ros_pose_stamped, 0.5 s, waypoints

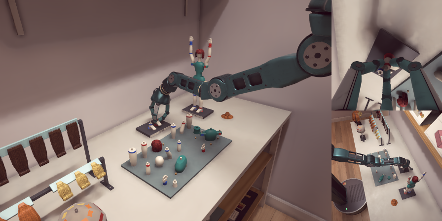R 728 -47 50, 12 21 -97, -99 6 -11, 14, tips 0 -14 151, 14 8 151, -13 7 152. Base. Camera -10 674 596, 61 -66 -44, -74 -67 -2
pose: {position: {x: 0.7283, y: -0.0475, z: 0.0505}, orientation: {x: -0.685, y: 0.718, z: 0.038, w: 0.118}}
gripper: {position: 0.0137}
thumb: {thumb_x: 0.0000, thumb_y: -0.0143, thumb_z: 0.1506}
index: {index_x: 0.0142, index_y: 0.0082, index_z: 0.1514}
middle: {middle_x: -0.0128, middle_y: 0.0074, middle_z: 0.1518}
base: {forward: 0.0000, left: 0.0000, turn_left: 0.000}

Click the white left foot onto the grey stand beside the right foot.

pose: {position: {x: 0.7281, y: -0.0500, z: 0.0461}, orientation: {x: -0.700, y: 0.702, z: 0.041, w: 0.123}}
gripper: {position: 0.0000}
thumb: {thumb_x: 0.0010, thumb_y: -0.0078, thumb_z: 0.1474}
index: {index_x: -0.0108, index_y: -0.0038, index_z: 0.1344}
middle: {middle_x: 0.0083, middle_y: 0.0044, middle_z: 0.1408}
base: {forward: -0.0001, left: 0.0000, turn_left: 0.000}
